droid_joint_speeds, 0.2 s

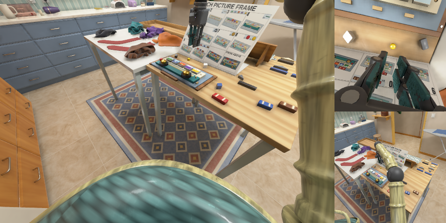R joints 130 -9 42 49 -26 -86 67, 859 168 919, 0 0 -100, 50 87 0, 24. Torso joints 286. Base. Camera 110 30 1135, 62 25 -74, 38 -92 0

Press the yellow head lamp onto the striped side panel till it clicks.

[-0.01, 0.00, 0.02, 0.07, -0.01, 0.02, -0.07, 0.78, 0.000, 0.000, 0.000, 0.00]
